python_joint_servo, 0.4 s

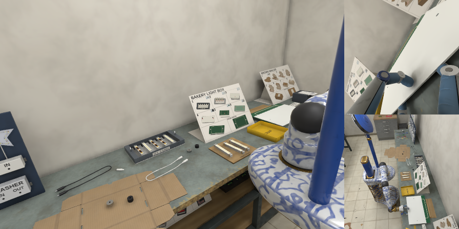R joints 83 85 4 53 89 78 42, 401 -577 52, 100 -1 -9, -9 0 -100, 77, tips 0 17 119, 47 34 147, -54 35 149. Torso joints 585. Base. Camera -232 694 594, 82 -45 -36, -51 -85 -10
arm.servo_j([1.448, 1.480, 0.075, 0.926, 1.560, 1.356, 0.733])
arm.gripper.move(0.077)
arm.move_thumb(0.000, 0.017, 0.119)
arm.move_index(0.047, 0.034, 0.147)
arm.move_middle(-0.054, 0.035, 0.149)
torso.move(0.585)
base.move(0.000, 0.000, 0.000)

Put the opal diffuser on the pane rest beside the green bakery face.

arm.servo_j([1.461, 1.489, 0.082, 0.929, 1.566, 1.366, 0.733])
arm.gripper.move(0.078)
arm.move_thumb(0.000, 0.008, 0.125)
arm.move_index(0.053, 0.034, 0.148)
arm.move_middle(-0.060, 0.037, 0.149)
